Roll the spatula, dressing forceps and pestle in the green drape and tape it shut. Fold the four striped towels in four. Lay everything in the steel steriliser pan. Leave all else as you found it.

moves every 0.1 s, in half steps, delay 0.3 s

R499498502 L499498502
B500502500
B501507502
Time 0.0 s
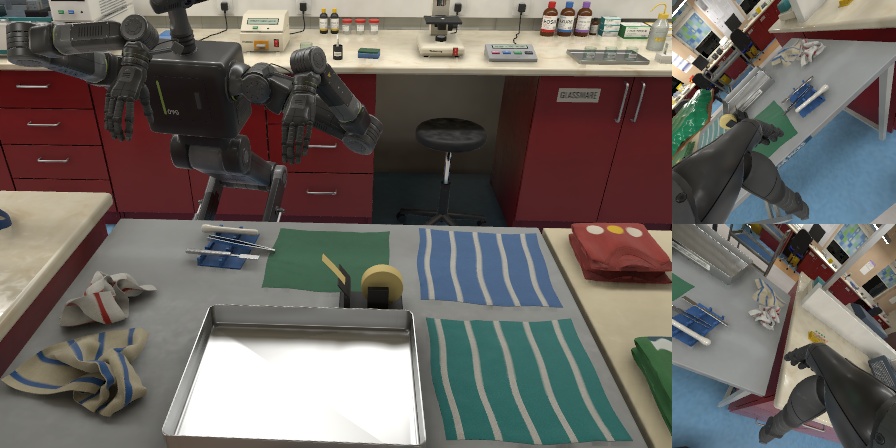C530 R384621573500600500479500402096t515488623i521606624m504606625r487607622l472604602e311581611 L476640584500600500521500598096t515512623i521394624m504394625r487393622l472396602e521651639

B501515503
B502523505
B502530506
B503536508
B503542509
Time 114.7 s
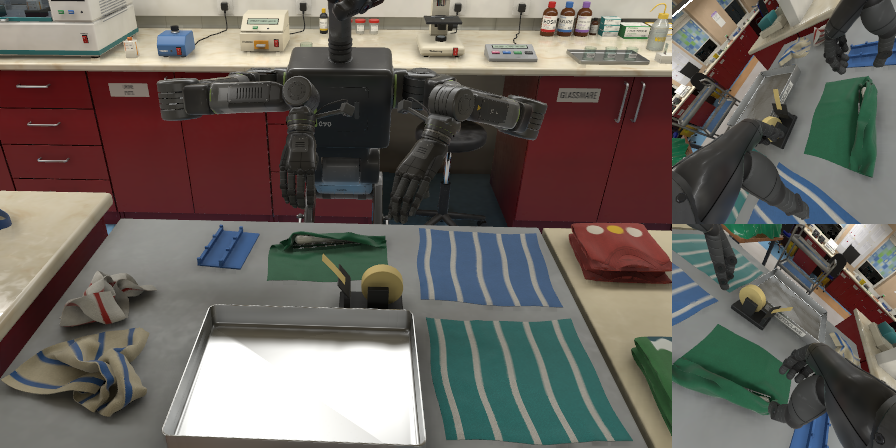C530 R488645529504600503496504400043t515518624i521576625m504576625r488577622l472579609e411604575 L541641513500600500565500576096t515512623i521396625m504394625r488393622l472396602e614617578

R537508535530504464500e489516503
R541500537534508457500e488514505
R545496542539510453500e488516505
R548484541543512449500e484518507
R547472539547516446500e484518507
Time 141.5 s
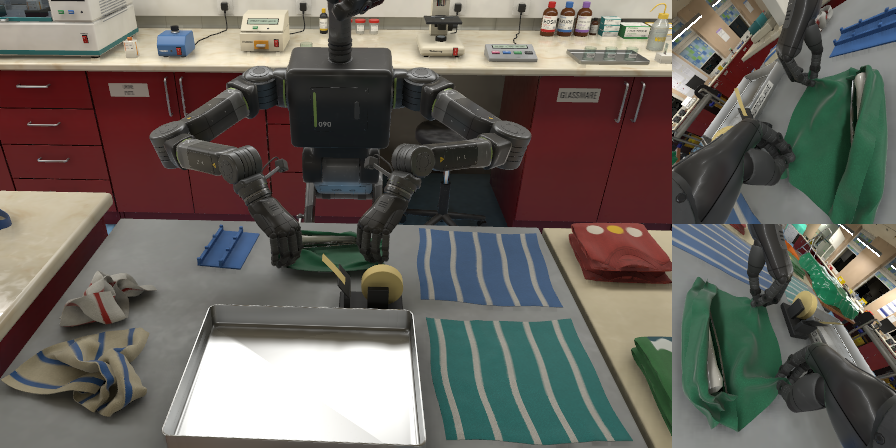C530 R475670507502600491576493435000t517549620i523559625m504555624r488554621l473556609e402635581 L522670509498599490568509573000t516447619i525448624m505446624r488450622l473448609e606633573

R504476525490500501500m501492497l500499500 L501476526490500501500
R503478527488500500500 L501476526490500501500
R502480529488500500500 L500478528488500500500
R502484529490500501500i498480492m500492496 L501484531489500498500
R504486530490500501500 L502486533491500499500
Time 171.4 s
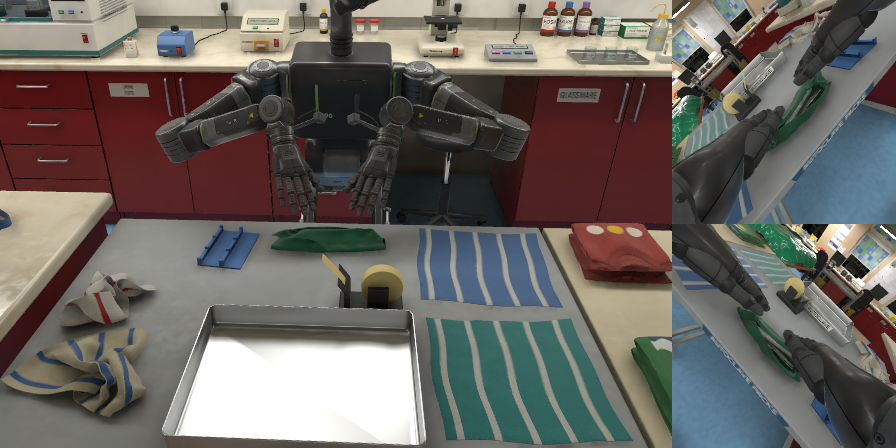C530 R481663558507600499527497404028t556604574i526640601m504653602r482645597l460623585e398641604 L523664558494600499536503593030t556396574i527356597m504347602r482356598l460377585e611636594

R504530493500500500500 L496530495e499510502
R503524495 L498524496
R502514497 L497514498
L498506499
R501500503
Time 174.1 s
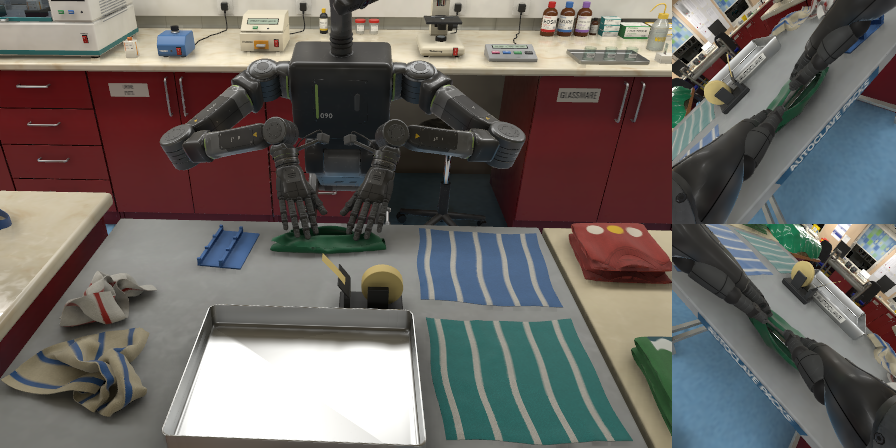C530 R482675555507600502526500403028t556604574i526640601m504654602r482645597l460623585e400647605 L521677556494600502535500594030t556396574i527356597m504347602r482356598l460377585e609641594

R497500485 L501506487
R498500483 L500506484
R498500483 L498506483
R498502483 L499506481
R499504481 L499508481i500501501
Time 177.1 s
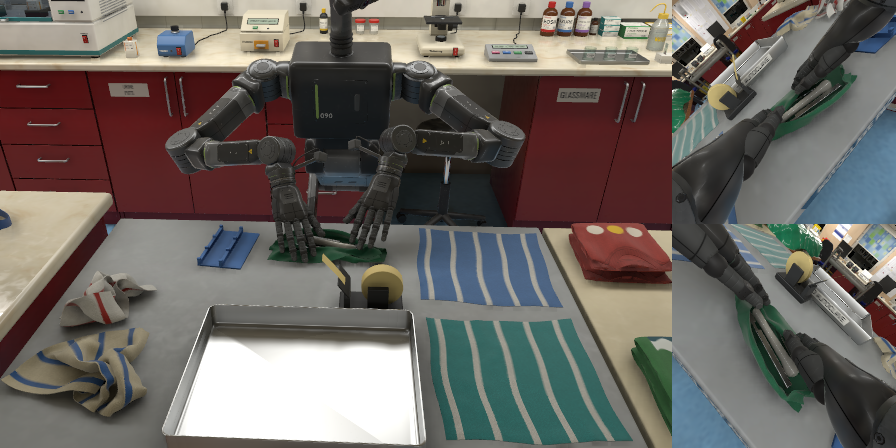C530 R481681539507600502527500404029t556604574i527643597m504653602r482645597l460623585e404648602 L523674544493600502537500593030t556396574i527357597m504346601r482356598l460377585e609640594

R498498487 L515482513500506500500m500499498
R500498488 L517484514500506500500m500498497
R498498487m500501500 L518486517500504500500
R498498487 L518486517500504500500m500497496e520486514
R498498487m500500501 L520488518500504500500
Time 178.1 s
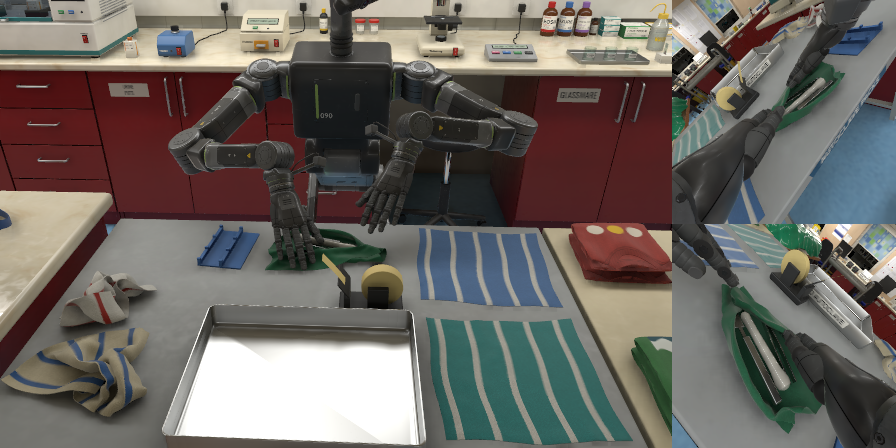C530 R481681532507600502527500404030t556604574i527644597m504654601r482645597l460623585e407648600 L531668551493600503545500589028t556396574i527357597m504349606r482356598l460377585e618635599

R498498492 L507496508500502500500
R499498497
hold
Rm500500501
hold
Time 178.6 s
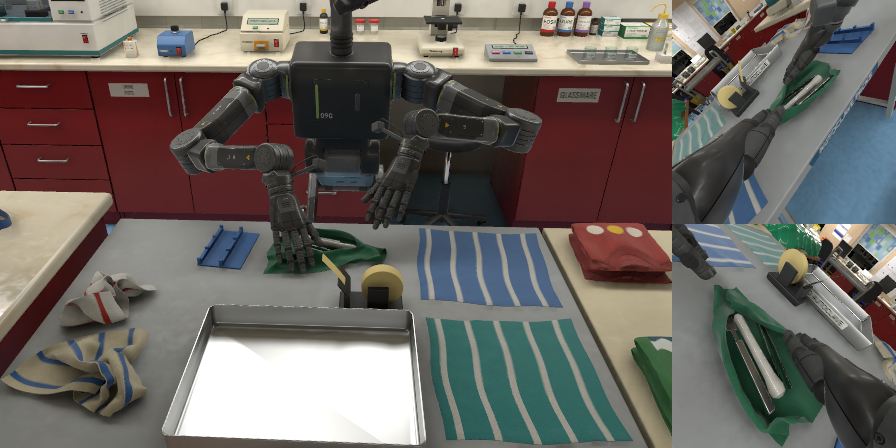C530 R481681529507600502527500404030t556604574i527644597m505653601r482645597l460623585e408647599 L534668553494600503546501589028t556396574i527357597m504349606r482356598l460377585e621635603

hold
hold
L491498495500498500500
L484500488500496500500
L474500481501494498500
L467500477501490498500
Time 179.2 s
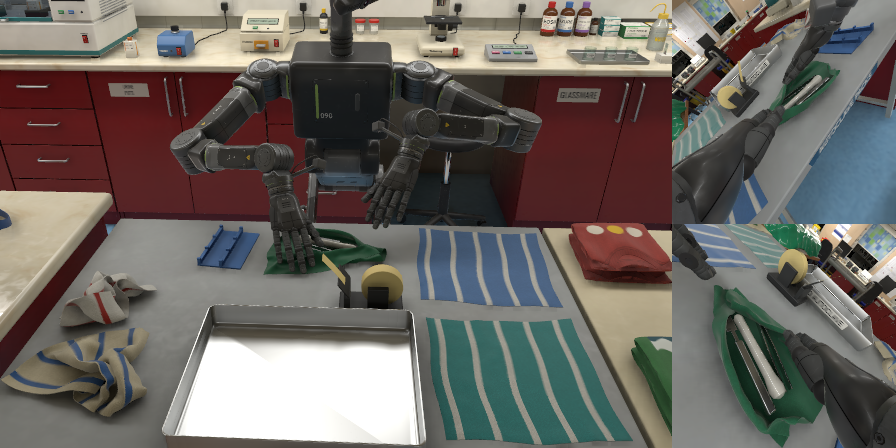C530 R481681529507600502527500404030t556604574i527644597m505654602r482645597l460623585e408647599 L534668553494600503546501589028t556396574i527357597m504349606r482356598l460377585e621635603

L459502472500488500500
L458506469500486500500
L460510470500484500500
L465512473498484499500
L469514478498486499500
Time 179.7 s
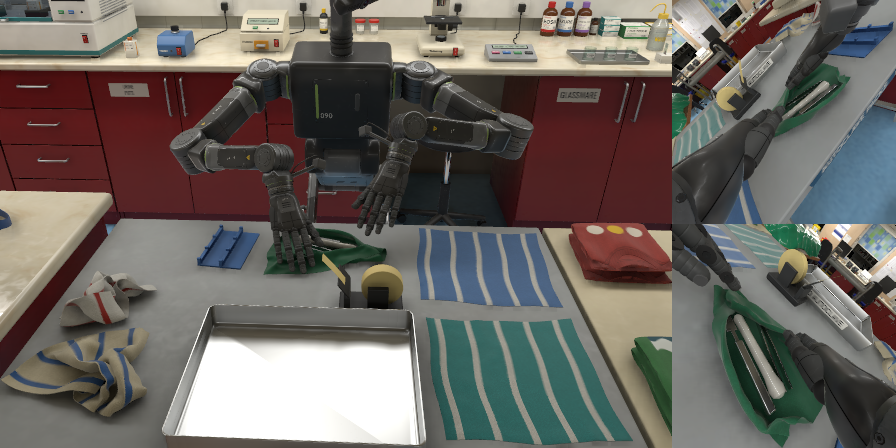C530 R481681529507600502527500404030t556604574i527644597m505654602r482645597l460623585e408647599 L526669547494600503539499592028t556396574i527357597m504349606r482356598l460377585e612637595

R499498502 L476518482498490499500
Rm499499500 L482526487500494500500
L488530493e490510497
L493528496
Rm500499501 L497520498
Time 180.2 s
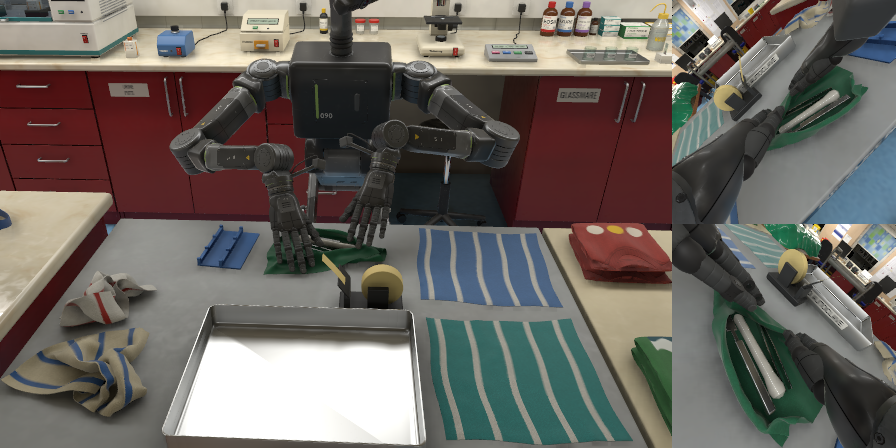C530 R481681529507600502527500404030t556604574i527644597m505654602r482645597l460623585e408647599 L519673541494600503529499596028t556396574i527357597m504349606r482356598l460377585e604639590

L499512497
L500508496
Rm500500501 L501508491500500500500m500497496
L502508489
L502504485
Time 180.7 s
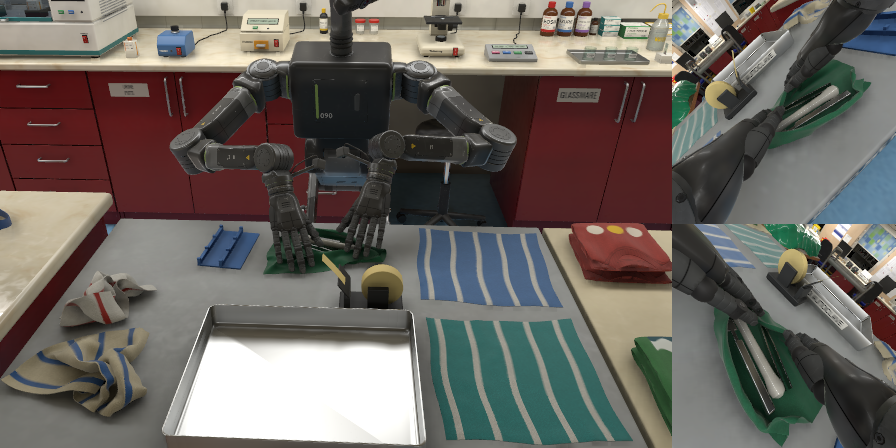C530 R480681529507600502527500404029t556604574i527644597m504653602r482645597l460623585e408647599 L518678539494600502529500596029t556396574i527357597m504348604r482356598l460377585e602641589

L502502485m500498497
L503504483
L505504484
L505502484m500499499
L505502484m500498497
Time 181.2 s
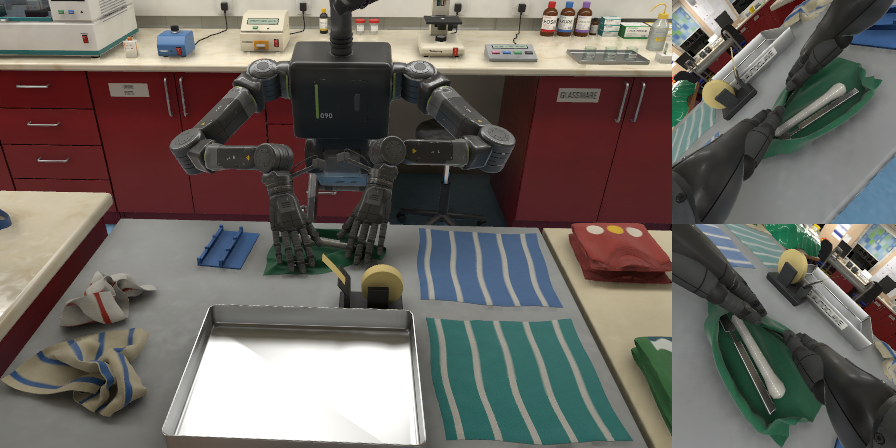C530 R480681529507600502527500404030t556604574i527643597m504654602r482645597l460623585e408647599 L518680536494600502529500596029t556396574i527356597m504348604r482356598l460377585e602642589

L505502484m500498497
L505502484m500499497
L505500484m499498497
L506500482m499498496
L506500482m498498496
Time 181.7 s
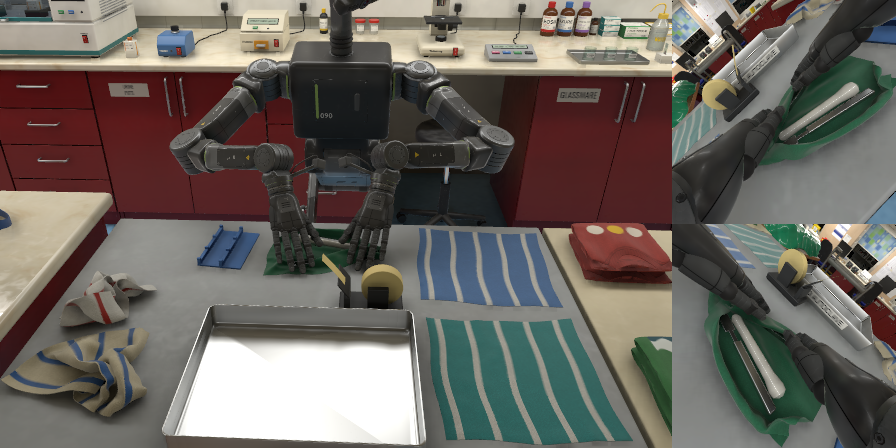C530 R480681529507600502527500404030t556604574i527643597m504654602r482645597l460623585e408647599 L519681532494600502529500596029t556396574i527356597m505348604r482356598l460377585e601642589

Rm501499501 L504500486m498498496
L503500488m498499495
L502500492m498498495
Rm500499501 L500498496
Lm500500499
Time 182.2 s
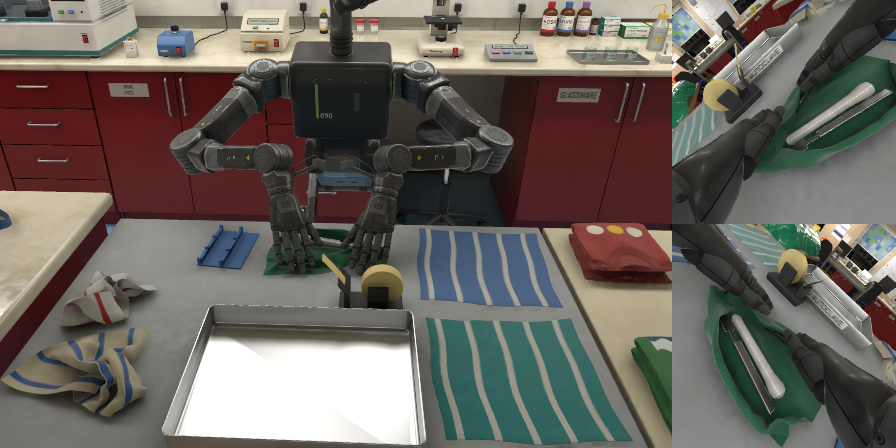C530 R480681529507600502527500404030t556604574i527643597m504653602r482645597l460623585e408647599 L520681527494600502529500596030t556396574i527356597m505347603r482356598l460377585e600642588

Lm501502503
Lm501502504
Lm501502504
L501494503
R500498504e499494497 L501488503
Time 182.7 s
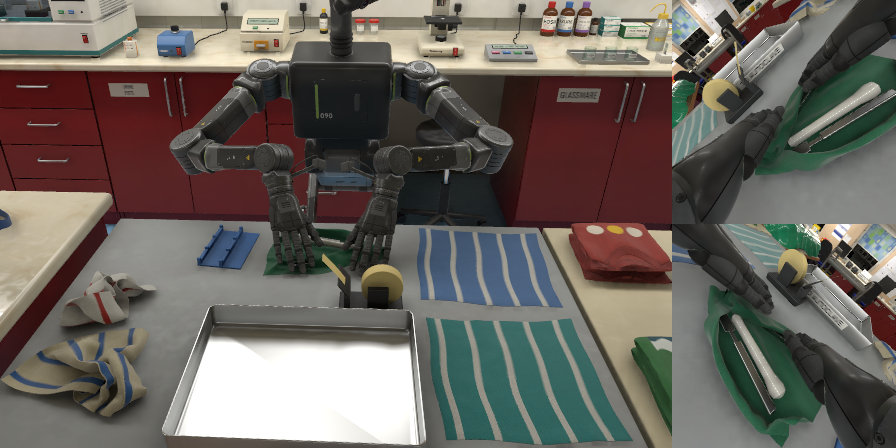C530 R480681529507600502527500404030t556604574i527643597m505653602r482645597l460623585e408647599 L521681526494600502529500596030t556396574i527356597m504346600r482356598l460377585e600642588

L502480504m501500501
R500498504 L502470504500502500500m500499499
L503466506
Rm499499501 L503468511500504500500
R501500503 L504474516
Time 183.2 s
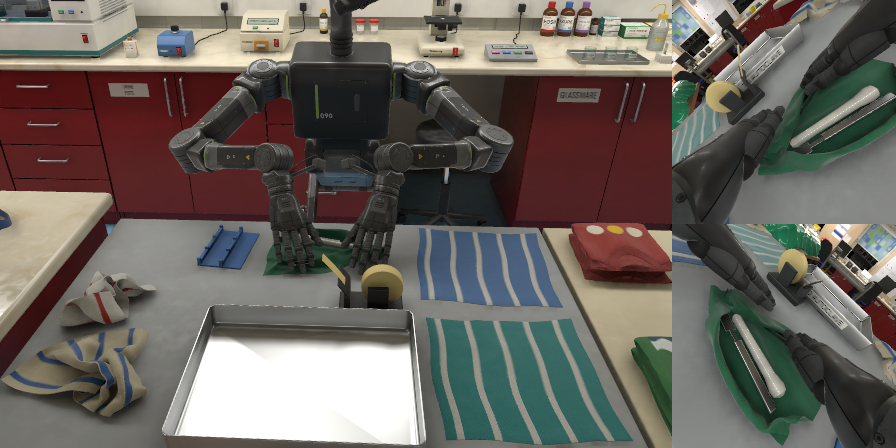C530 R480681530507600502527500404030t556604574i527643597m505653602r482645597l460623585e408647599 L521679527494600502529500596029t556396574i527356597m505347603r482356598l460377585e600641588

R501504503 L506480522500504500500e516486505
L506486529500504500500
R499504502 L507488536500504500500
R499502502502500501500m500498503 L507488541500504500500
L506490545500504500500
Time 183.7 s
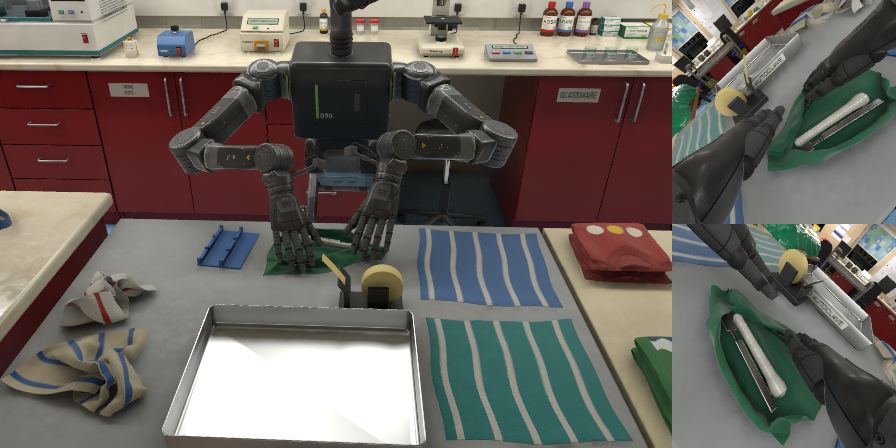C530 R481681530507600501527499404030t556604574i527644597m504654601r482645597l460623585e407647599 L522673530494600502532500595030t556396574i527356597m504347602r482356598l460377585e602638588

L505492551500506500500
Rm500496504 L507494552
L504494553502504501500
L505494551502504501500
Rm500496505 L503496550500504500500
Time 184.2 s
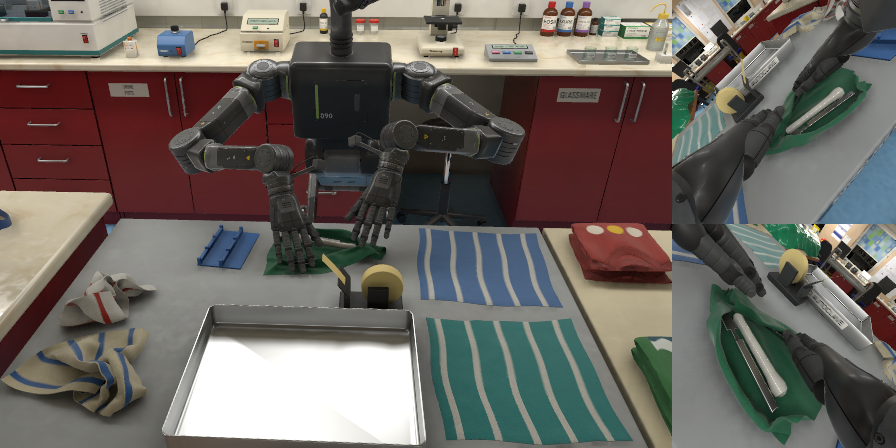C530 R481681530507600501527499404030t556604574i527644597m504655600r482645597l460623585e407647599 L523671541493600502535501594030t556396574i527356597m504347602r482356598l460377585e607637591

L503498548501504498500
Rm501496505 L499502546
Rm501495505 L496510546
L492518542e506506506
L493524533
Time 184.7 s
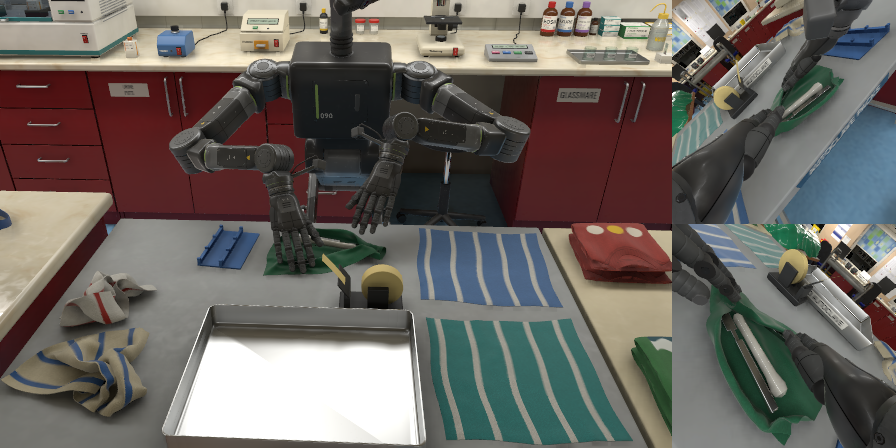C530 R481681530507600501527499404030t556604574i527644597m504654601r482645597l460623585e407647599 L524670553493600502538500592030t556396574i527356597m504347602r482356598l460377585e612638595

Rm500496505 L493526519
Rm500496505 L497528510
L497524501
L500520496
L500512496
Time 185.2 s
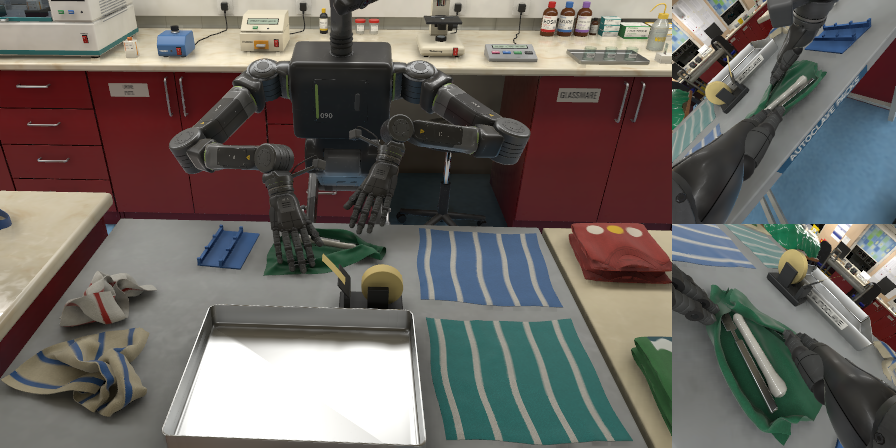C530 R481681530507600501527499404030t556604574i527644597m505654602r482645597l460623585e407647599 L523676560494600503538500592030t556396574i527356597m504347602r482356598l460377585e613640596

hold
hold
L499498502
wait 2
L499500502
L499502502499502502500
Rm499495505
L501502503
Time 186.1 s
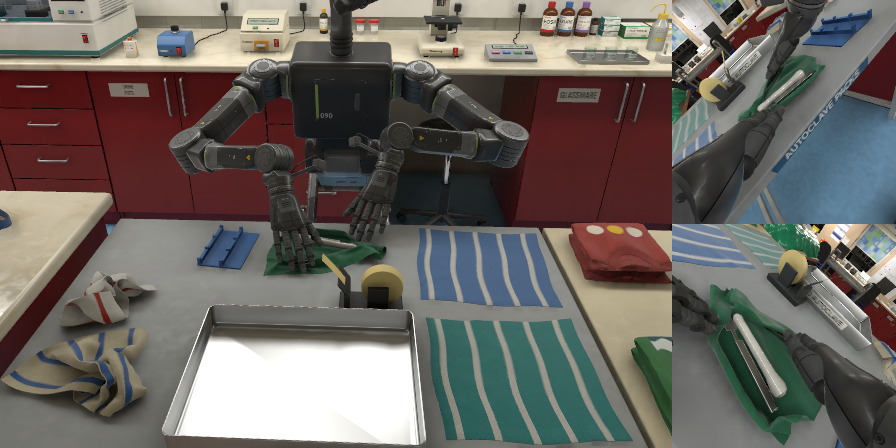C530 R481681530507600500527499404030t556604574i527644597m505654602r482645597l460623585e407647599 L523679559494600503538500592030t556396574i527356597m504347602r482356598l460377585e613642597

hold
hold
L499500502
L499502502
hold
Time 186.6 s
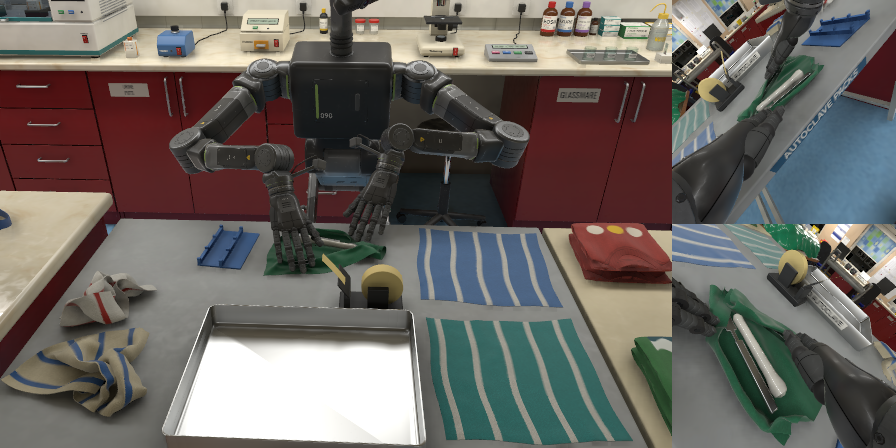C530 R481681530507600500527499404030t556604574i527644597m504653602r482645597l460623585e407647599 L523680560493600503539500592030t556396574i527356597m504347602r482356598l460377585e613643598

L499502502
hold
hold
Lm500501501
hold
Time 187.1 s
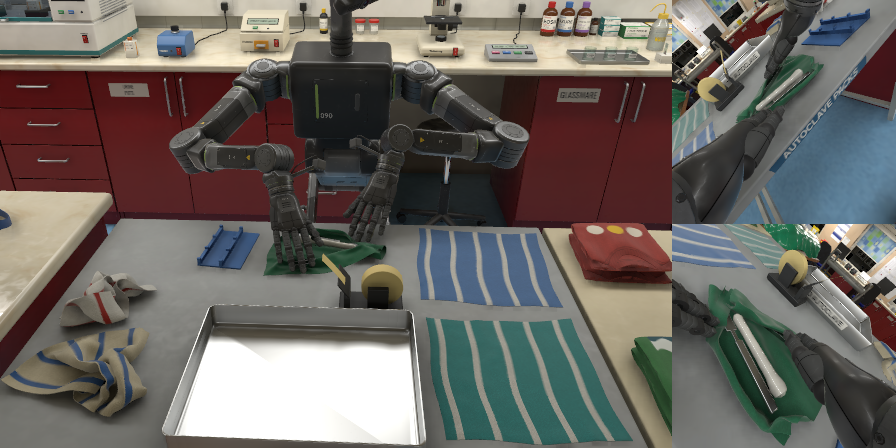C530 R481681530507600500527499404030t556604574i527644597m504653602r482645597l460623585e407647599 L523681560493600502539500592030t556396574i527356597m504346601r482356598l460377585e613643598

Lm500501502
hold
Rm500496505
L500500500m500502502
hold
L501502503
Rm500496504 L500502507
L502500513m499502503
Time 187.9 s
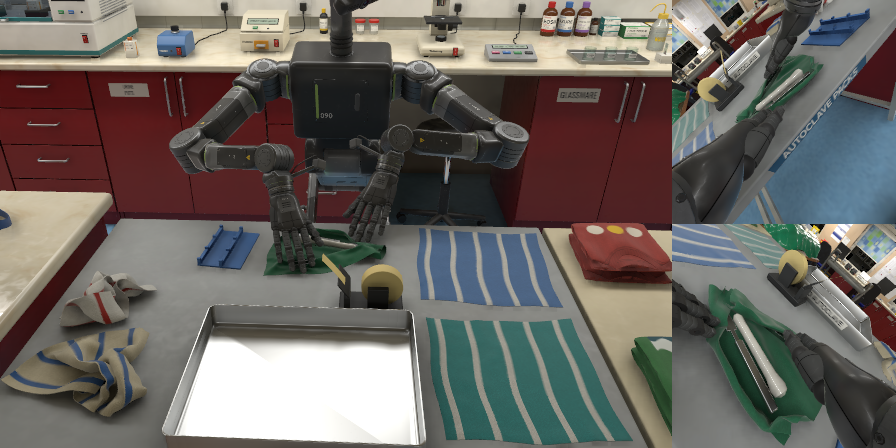C530 R481681530507600500527499404030t556604574i527644597m504653602r482645597l460623585e407647599 L523681559493600502539501592030t556396574i527356597m504346601r482356598l460377585e613643598

L503500515m500503503
L503500515m500504504
L502500517
L503500518m500504504
L503500518
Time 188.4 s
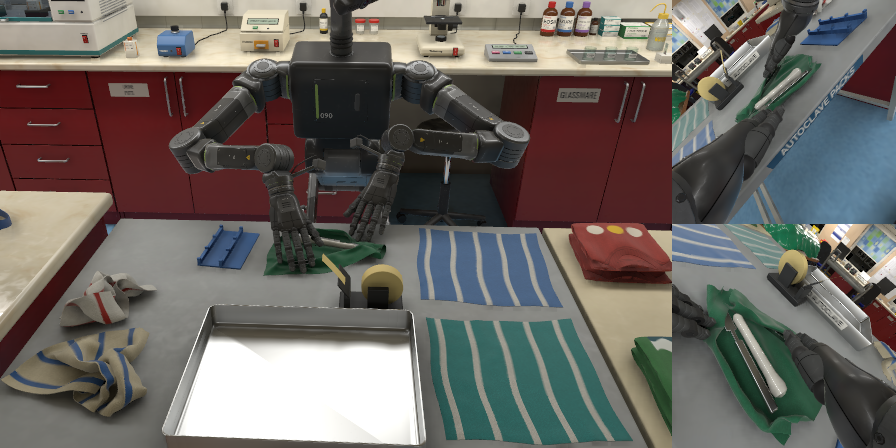C530 R481681530507600500527499404030t556604574i527644597m504653602r482645597l460623585e407647599 L523681561493600502539501592030t556396574i527356597m504345601r482356598l460377585e614643599

L503502518m500504504
Rm500495505 L502502517
L502500517m500503504
L502500520
L503500518m500504505
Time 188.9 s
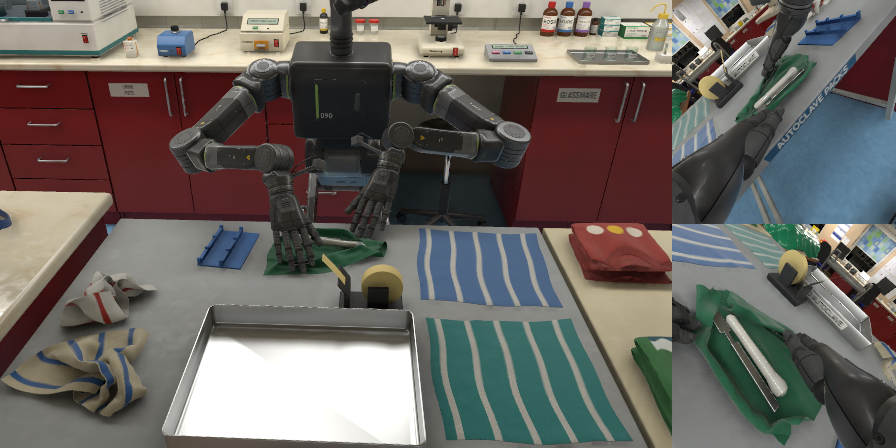C530 R481681530507600501527499404030t556604574i527644597m504654602r482645597l460623585e407647599 L524681565493600502539501592030t556396574i527356597m504346601r482356598l460377585e615644600

L503502518
L502502517
L502500517
Rm499496505 L503500518m500505505
L503502518
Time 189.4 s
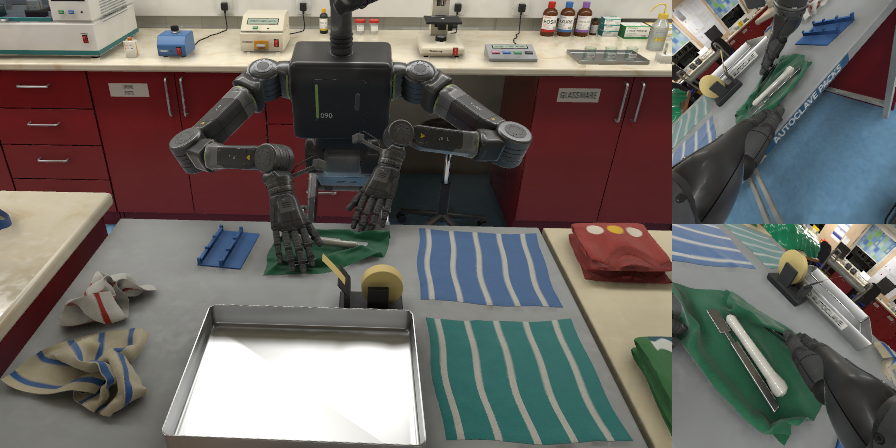C530 R481681530507600501527499404030t556604574i527644597m505653602r482645597l460623585e407647599 L525681569493600502539502592030t556396574i527356597m504346601r482356598l460377585e616644601

L503502518
L502502517m499504505
L502500517
L502502517
L503502518m500505506
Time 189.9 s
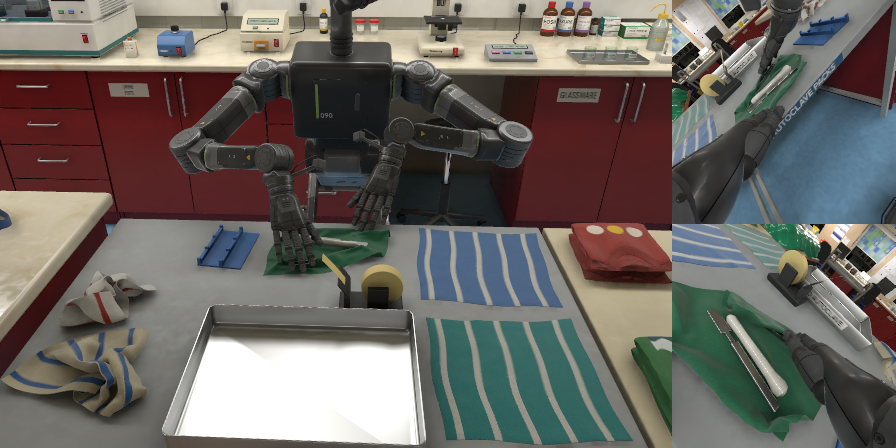C530 R481681530507600501527499404030t556604574i527644597m504653602r482645597l460623585e407647599 L525681573493600501539502592030t556396574i527356597m505347601r482356598l460377585e617644602

L503502518
L503500515
Lm500506506
hold
Rm500495504
